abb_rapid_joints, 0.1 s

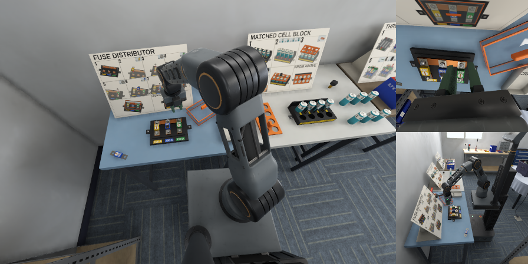R joints -30 28 99 0 53 10, 466 234 99, 0 -1 -100, 35 -94 1, 26. Torso joints 498. Base. Head -4 60. Camera 6 162 649, 50 -3 -87, -7 -100 0
MoveAbsJ [-30.0,28.2,98.9,-0.4,53.3,10.1], vmax, fine, tool0;
g_MoveTo 25.8;
Set_torso [498.5];
Set_base [0.0,0.0,0.0];
Set_head [-3.9,60.0];

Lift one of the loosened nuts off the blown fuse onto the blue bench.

MoveAbsJ [-34.7,31.3,98.8,0.0,50.3,26.6], vmax, fine, tool0;
Set_base [0.1,0.0,0.0];
Set_head [-3.8,60.0];
